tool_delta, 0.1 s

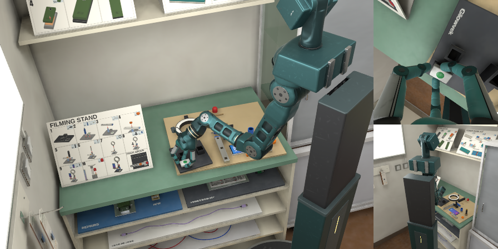R -113 1323 1344, -25 96 -9, 93 27 24, 29, tips 0 -20 151, 18 10 151, -24 14 153. Base. Camera 1375, -4 64 77, 100 7 0

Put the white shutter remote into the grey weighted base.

R498502507500497501485t500500500i498498499m508496497 B500500500
